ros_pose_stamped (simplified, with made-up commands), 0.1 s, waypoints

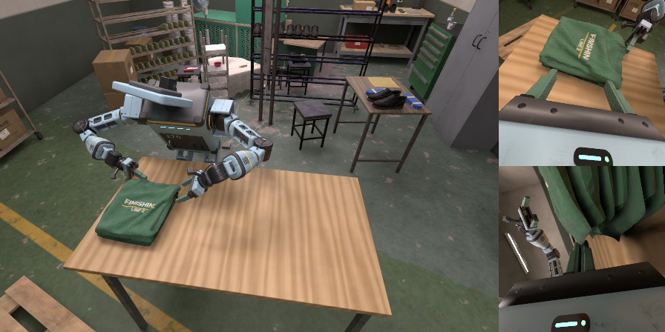R 401 -120 78, 30 91 -28, -10 -26 -96, 2. L 585 171 201, 7 -82 -57, -100 -9 1, 89. Base. Camera 1344 569 1045, -75 -10 -65, -14 99 1
right_pose: {position: {x: 0.4007, y: -0.1201, z: 0.0775}, orientation: {x: -0.787, y: 0.134, z: -0.091, w: 0.595}}
right_gripper: {position: 0.0022}
left_pose: {position: {x: 0.5853, y: 0.1711, z: 0.2015}, orientation: {x: 0.658, y: -0.595, z: 0.338, w: 0.315}}
left_gripper: {position: 0.0885}
base: {forward: 0.0000, left: 0.0000, turn_left: 0.000}

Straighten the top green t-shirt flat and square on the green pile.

right_pose: {position: {x: 0.3997, y: -0.1213, z: 0.0819}, orientation: {x: -0.789, y: 0.131, z: -0.091, w: 0.594}}
right_gripper: {position: 0.0030}
left_pose: {position: {x: 0.5853, y: 0.1713, z: 0.2018}, orientation: {x: 0.659, y: -0.594, z: 0.338, w: 0.315}}
base: {forward: -0.0007, left: -0.0001, turn_left: 0.000}
